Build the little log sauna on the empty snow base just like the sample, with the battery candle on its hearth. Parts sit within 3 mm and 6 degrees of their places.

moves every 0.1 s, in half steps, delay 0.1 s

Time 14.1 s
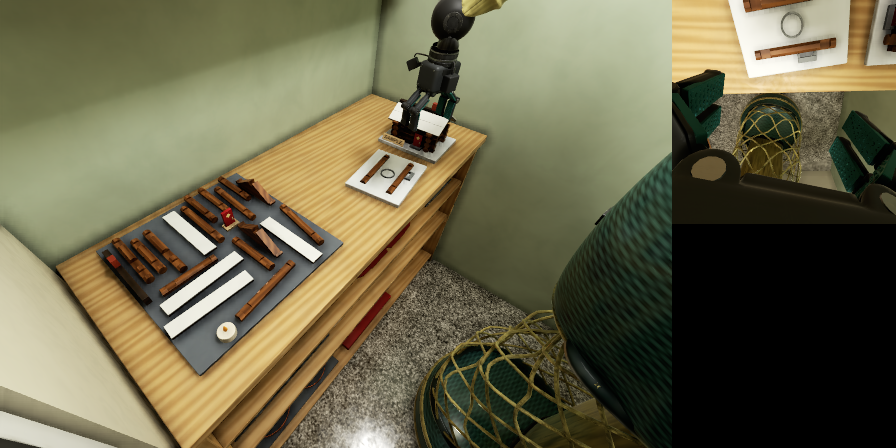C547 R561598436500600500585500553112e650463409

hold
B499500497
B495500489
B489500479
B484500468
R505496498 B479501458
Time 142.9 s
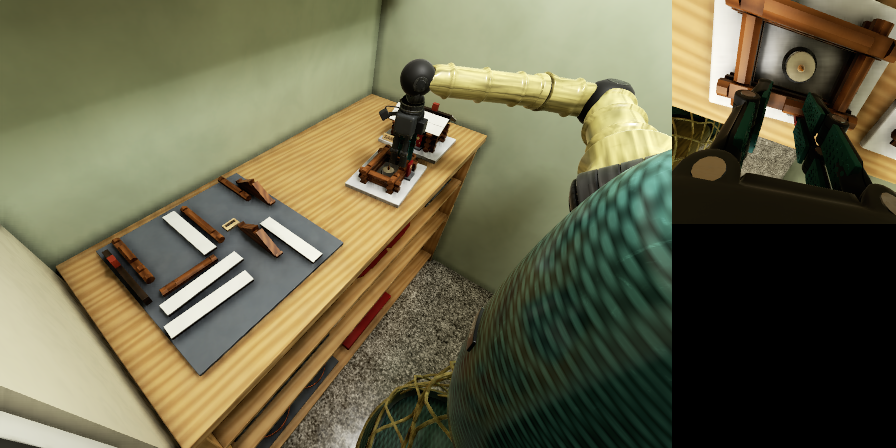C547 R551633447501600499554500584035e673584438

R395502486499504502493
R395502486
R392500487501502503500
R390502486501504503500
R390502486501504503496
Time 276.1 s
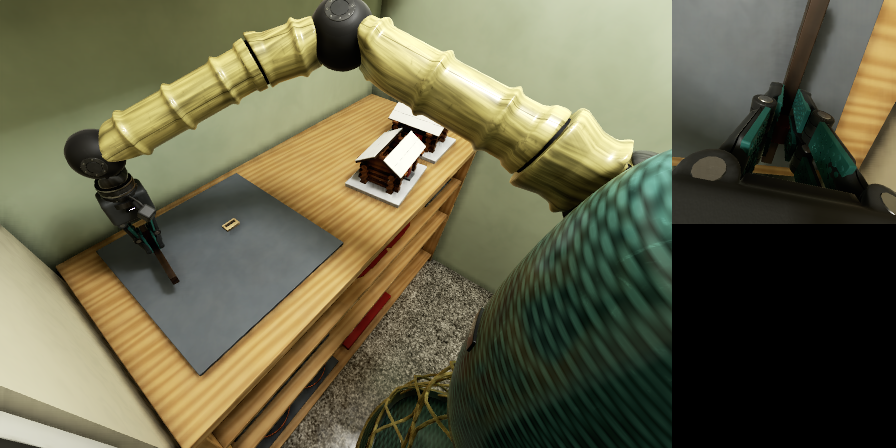C547 R398637366499600499423499436013e505538403

R591480559497520496500e576462566
R590480556497522496500e577462560
R591480554499522497500e579466557
R591482554499522497500e582468554
R590480556499522497500e583474552
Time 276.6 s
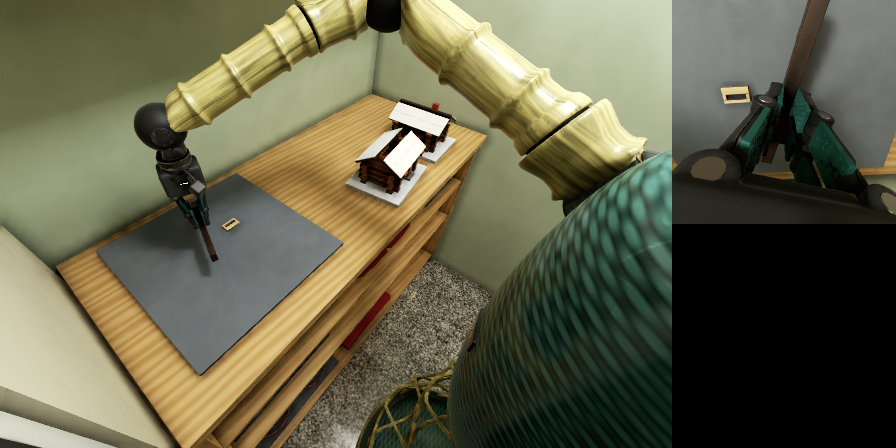C547 R422632381500600498412499452013e527527420

R589480558499522497500
R590482556499522497500
R590480556499522497500
R590480556499522497500e595486543
R590480556498522499500
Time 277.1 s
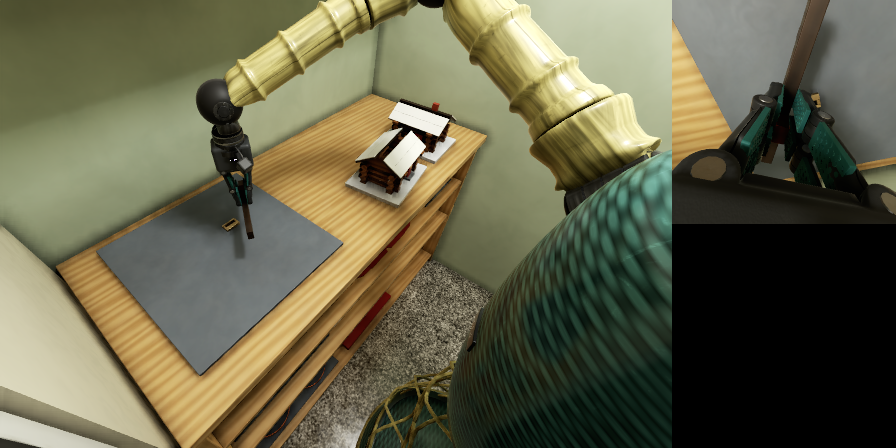C547 R447627396500600498404499472013e551520433

R592482557498522499500
R590480556499522497500e602494530
R590480556499520497500e602502528
R590482556499520497500e606504526
R589482558499522497500e607508524
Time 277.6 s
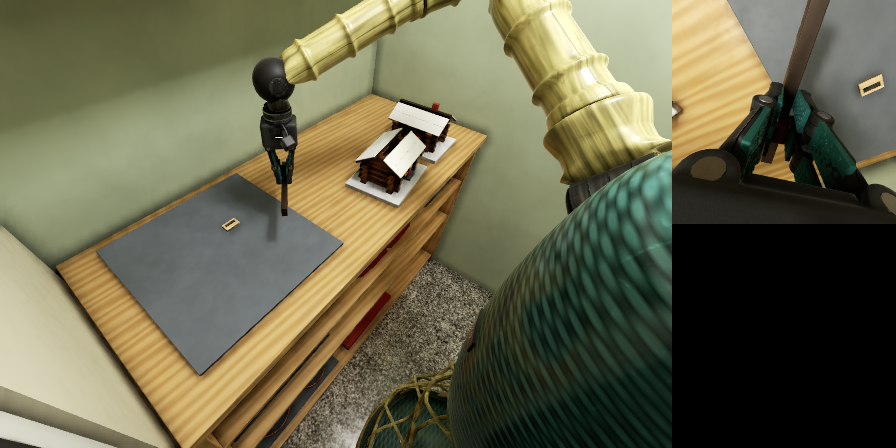C547 R471622411499600496400499491013e579518443

R590482556499522497500e607512519
R589480555499522497500e611520517
R590480556501522498500
R590482556501522498500
R590480556499522497500
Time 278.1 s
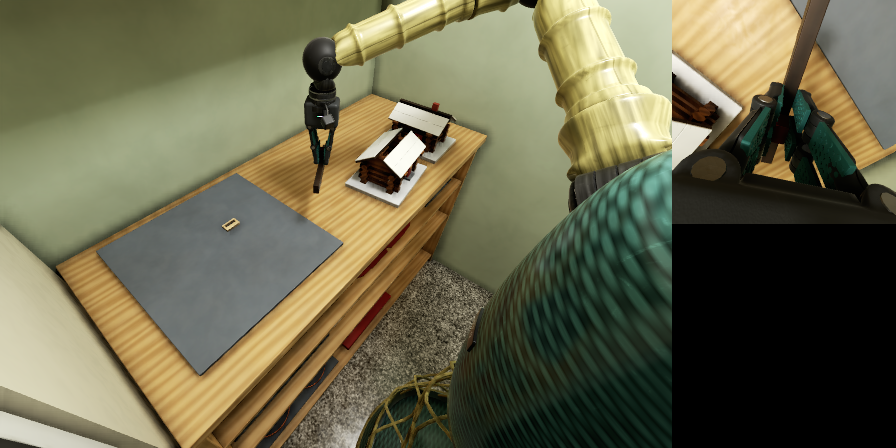C547 R498616427498600496401499514013e616525448

R589480555499522497500e613552504
R589482555498522499500
R590482556499520497500
R590482556499520497500
R589482555501522498500
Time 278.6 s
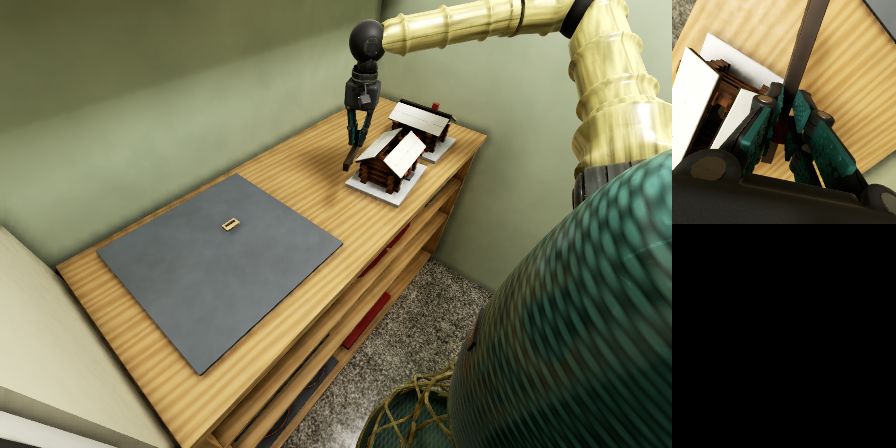C547 R520612441497600494405499531013e641538448

R587484554501522498500
R582488551499520497500e567624488
R571494546499516497500
R561504538500514496500
R544512527502512496500e530554486
